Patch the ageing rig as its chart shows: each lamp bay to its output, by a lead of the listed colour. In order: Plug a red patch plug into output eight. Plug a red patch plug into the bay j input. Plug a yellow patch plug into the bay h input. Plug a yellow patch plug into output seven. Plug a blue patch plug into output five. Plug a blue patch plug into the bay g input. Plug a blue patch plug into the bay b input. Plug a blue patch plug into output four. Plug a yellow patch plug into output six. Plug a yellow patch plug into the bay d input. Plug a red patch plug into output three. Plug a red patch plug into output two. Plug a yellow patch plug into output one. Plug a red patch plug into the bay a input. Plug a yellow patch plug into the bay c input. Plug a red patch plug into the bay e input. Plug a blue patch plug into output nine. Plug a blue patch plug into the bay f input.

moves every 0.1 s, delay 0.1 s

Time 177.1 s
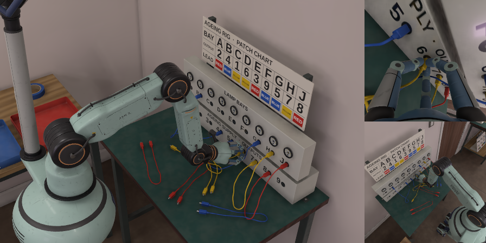C539 R561825590577543547564455438006t500488646i507505644m491509646e495713552

R508503505
hold
R504503502
R500502499
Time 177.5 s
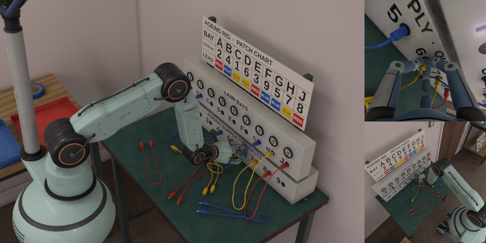C539 R562825590577543547564455438006t500488646i507505644m491509646e495713553

R499502498
R501502499
R501502500
hold
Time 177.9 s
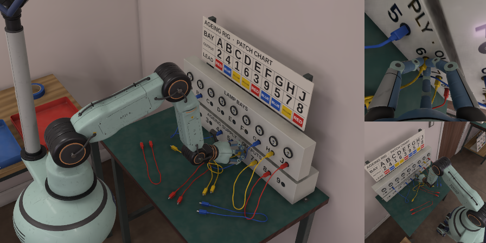C539 R562825590577543547564455438006t500488646i507505644m492509646e495713553

hold
R501502500t500520488i479487484m524482481
Rt500510494i490494493m512489490
Rt500497499i504502500m498497498
Rt500493500i509505502m492501500
Rt500493501i511505503m492500501
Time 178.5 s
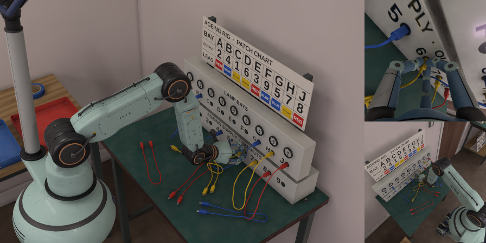C539 R562825590577543547564455438008t500487646i508505644m491509646e495713553

Rt500495501i509504503m492500501
R500500500t500499501i503501501m494500501
R499500499i502501501
R498500499t500501500
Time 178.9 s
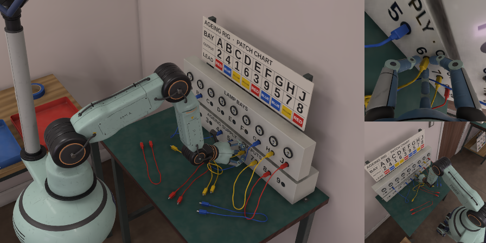C539 R562825590577544547564455438023t500480647i516509646m482510646e495713553

Ri500500501
R500500500m500499500
Ri499500500
Rm501499500
R495498496t500498500i501501499m500500501
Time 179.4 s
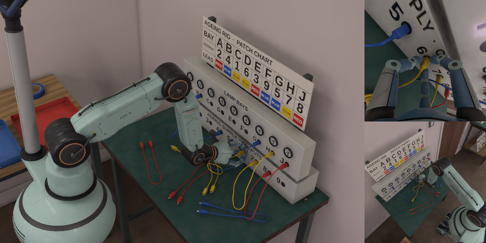C539 R562825590577544547564455438024t500481647i517510647m481510647e495713552

R485493490m500501500
R479489486500497501500t500499500
R478488486501491503500m501500499
R476491490502484505500m501500500
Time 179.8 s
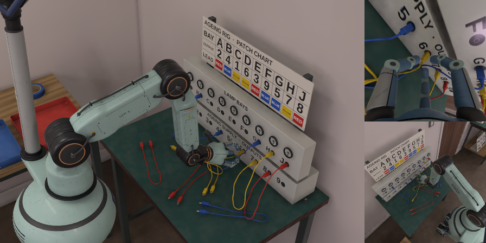C539 R555822586575545550567456440025t500479647i518510646m482510647e494709551

R473492496502479506500
R469493501502475506500
R466495506502472506500
R466498509502471505500
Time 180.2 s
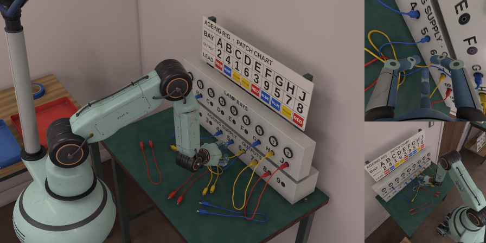C539 R541818585551548571586463463025t500480647i518510646m482510647e496702540

R467500512501470504500
R468501514499468502500
R471502514498469500500
R474504514497469499500
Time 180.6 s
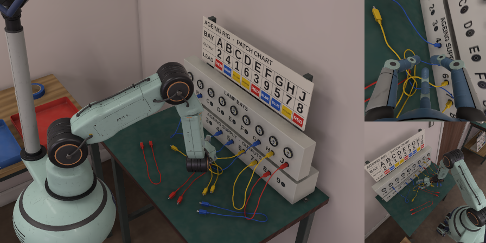C539 R526818591513549586594467504025t500480647i518510646m482510647e497702535

R476505515496470497500
R478505515495470496500
R480506516494471495500
R481507515494471494500
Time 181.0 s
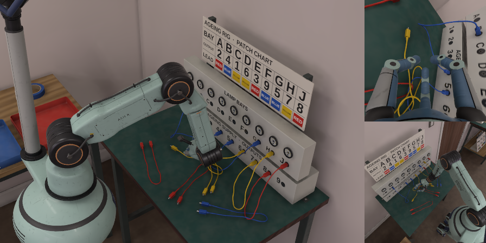C539 R515820598478555581581465546025t500480647i518510646m482510647e497704539

R482508515494471493500
R485508514493474492500
R488508512493477492500
R489510511494480493500
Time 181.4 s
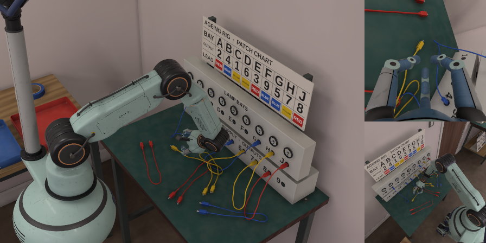C539 R507824603455566561552463577025t500480647i518510646m482510647e495707548

R489513511496485495500
R491511509497491497500
hold
hold
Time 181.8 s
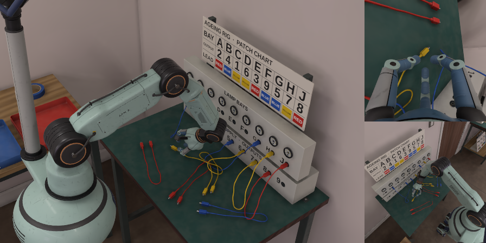C539 R503829607449572547533466588025t500480647i518510646m482510647e493710555

R500500500
hold
R496505503
R489514506
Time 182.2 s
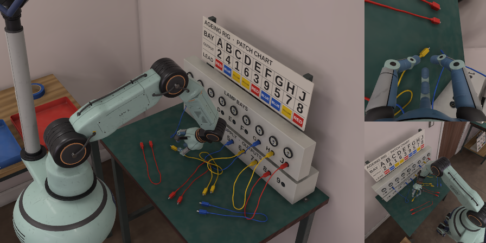C539 R502829607449572547533465588025t500480647i518510646m482510647e492710555

R485518509
R486515511
R489511509
R494509505
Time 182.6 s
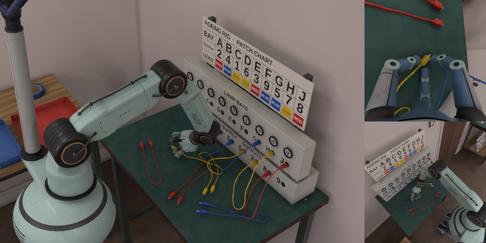C539 R496836611449572547533466588025t500480647i518510646m482510647e492714559

R498507503
R499507503
R499507503t500502501i497498500m504496500
R499507503t500501502
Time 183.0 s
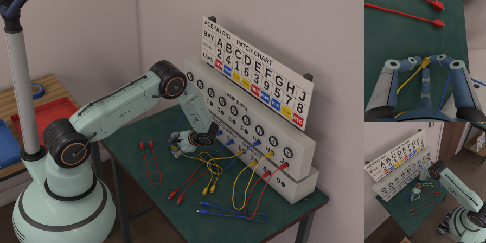C539 R496837611449572547533466588022t500482645i518510646m484511646e491715560

Rt500501502i496498500
Rt500498502i496498500m499498500
Rt500495502i496498500
Ri496498500
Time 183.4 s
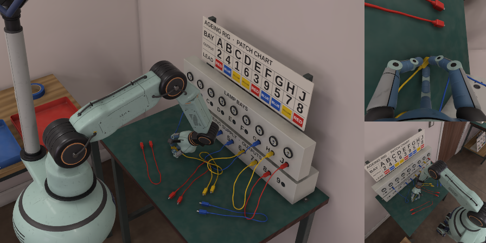C539 R496837611449572547533466588014t500486645i513508646m487510647e491715560

Ri496497500
Ri496497500
Ri496497500
Ri499500500
Rt500499501i495498497m503497498
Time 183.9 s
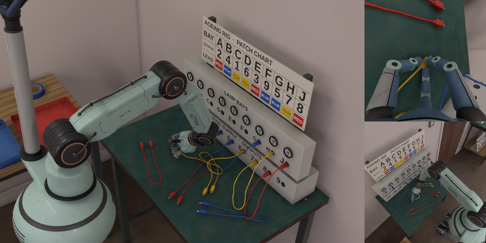C539 R496837611449572547533466588012t500485644i509505647m487509646e491715560

Rt500502500i493496496m506495497
Ri493496496
Rt500501500
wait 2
R499503502
R499499502
R499495502
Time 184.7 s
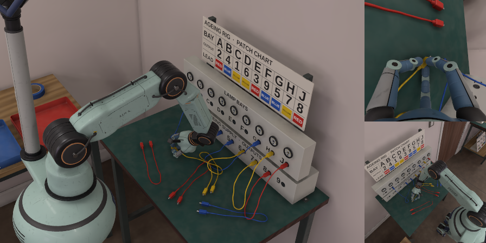C539 R496837612449572547533466588010t500485645i509504646m488508646e491715560

R500490501t500503499i493497497m507496497
R500484500t500504498i498499499m506496497
R500483500t500505498
R500489500i501500500m505495497
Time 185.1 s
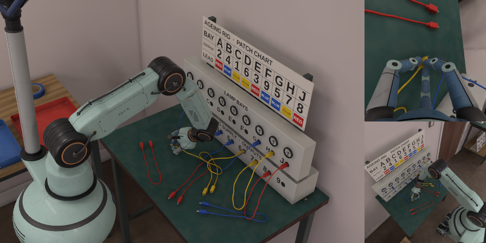C539 R495832612449572547533465588006t500485645i504502644m489507646e490711560

hold
hold
Rm504494497
R500498500501501500500t500506498i498499500m506492496
